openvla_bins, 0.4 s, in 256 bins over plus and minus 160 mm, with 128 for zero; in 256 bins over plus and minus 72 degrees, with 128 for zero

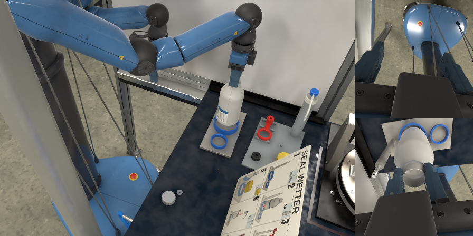R 190 -128 1023, -2 68 74, -34 69 -64, 36. L -67 -178 1161, -2 67 74, -35 69 -63, 94. Base. Camera 915, 2 -67 -74

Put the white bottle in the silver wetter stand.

128 128 128 128 129 129 69 128 128 128 128 128 128 255 128 128 128
